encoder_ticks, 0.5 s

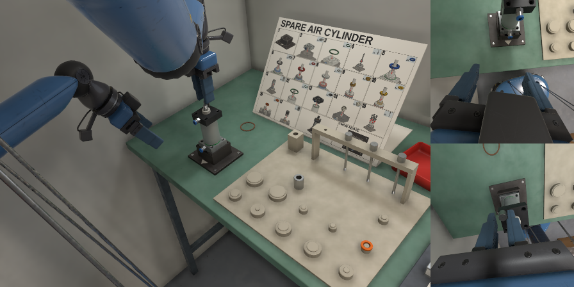R joints -41 40 48 0 -88 -130, 518 160 984, 0 0 -100, -16 -99 0, 21. L joints 11 -29 121 18 -67 -37, 354 205 954, 46 -20 -86, -39 -92 0, 80. Torso joints 845. Base. Camera -8 -416 1431, 53 58 -61, 64 -75 -15
1585,2504,2592,2048,1046,566,21,2174,1715,3425,2252,1285,1624,80,845,0,0,2048

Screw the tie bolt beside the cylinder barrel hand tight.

1585,2509,2561,2047,1072,389,0,2174,1715,3425,2252,1285,1624,80,845,0,0,2048
